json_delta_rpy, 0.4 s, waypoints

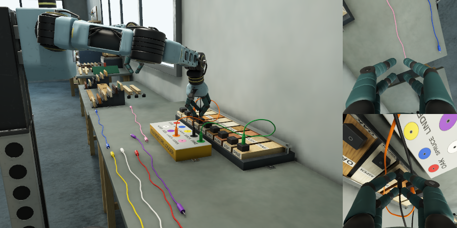R 589 -126 110, 21 24 -95, -76 65 0, 14, tips 19 -15 131, 19 15 131, -19 9 130, -19 -9 130. L 440 368 228, -3 -8 -100, -91 42 0, 14, tips 19 15 131, 19 -15 131, -19 -15 131, -19 16 131. Base. Camera 83 -1169 419, 33 90 -27, 94 -35 -2

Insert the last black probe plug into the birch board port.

{"right": {"position": {"x": -0.4, "y": 0.1, "z": -14.6}, "rotation": {"roll": 0.0, "pitch": 0.1, "yaw": 0.0}, "grip": 0.13, "thumb": {"thumb_x": 0.0, "thumb_y": 0.4, "thumb_z": 0.7}, "index": {"index_x": 0.0, "index_y": 0.2, "index_z": 0.1}, "middle": {"middle_x": -2.0, "middle_y": -9.8, "middle_z": -3.6}, "ring": {"ring_x": -1.0, "ring_y": 9.9, "ring_z": -3.6}}, "left": {"position": {"x": 0.0, "y": -0.1, "z": 0.0}, "thumb": {"thumb_x": 0.0, "thumb_y": 0.1, "thumb_z": 0.0}, "index": {"index_x": 0.0, "index_y": -0.5, "index_z": 0.3}, "middle": {"middle_x": 0.0, "middle_y": -0.7, "middle_z": -0.1}, "ring": {"ring_x": 0.0, "ring_y": -0.2, "ring_z": 0.3}}, "base": {"forward": 0.1, "left": -0.2, "turn_left": 0.0}}
